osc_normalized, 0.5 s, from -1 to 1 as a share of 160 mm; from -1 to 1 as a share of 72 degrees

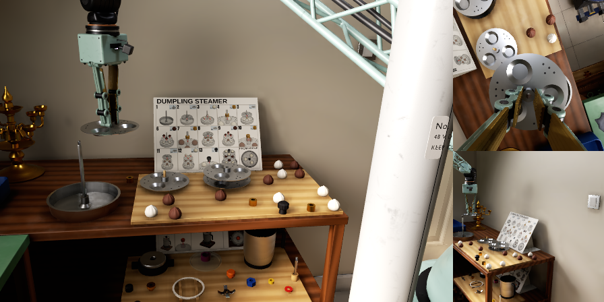R 856 564 271, 1 0 -100, -87 49 -1, 23. Camera -272 401 546, 93 -16 -32, -16 -99 3

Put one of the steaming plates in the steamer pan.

[-0.251, 0.483, 0.027, -0.005, 0.003, 0.006, 0.83]
